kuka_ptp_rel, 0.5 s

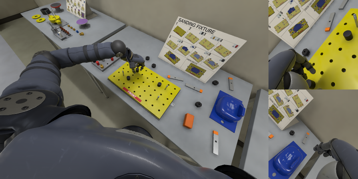R joints 82 111 -58 124 94 -73 21, 361 -469 318, 0 0 -100, 100 -8 0, 96, tips 15 -12 123, 21 106 124, 4 106 125, -13 107 122, -28 104 102. L joints 60 54 -70 116 59 -59 22, 502 145 103, 0 0 -100, -77 64 0, 20, tips 15 -22 124, 15 -71 125, 6 -43 74, -10 -40 66, -21 -39 59. Torso joints 737. Base. Head 21 61. Camera 111 23 580, 45 17 -88, 36 -93 0

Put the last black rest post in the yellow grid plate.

L: PTP_REL {A1 -2.09, A2 14.52, A3 2.52, A4 -6.21, A5 17.93, A6 8.39, A7 -22.76}
L: GRIP(20.4)
